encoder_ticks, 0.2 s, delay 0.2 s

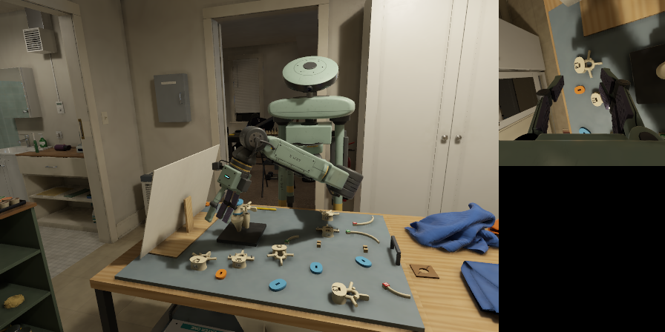R joints -29 92 61 89 90 90 45, 804 -207 1020, 26 -40 -88, -92 18 -36, 62. Torso joints 617. Base. Camera 1514 111 1355, -93 -28 -24, -28 96 -4
1713,3090,2746,3062,3075,3072,2561,62,617,0,0,2048

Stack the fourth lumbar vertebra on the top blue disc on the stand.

1737,3099,2800,3065,3136,3033,2878,62,617,0,0,2048
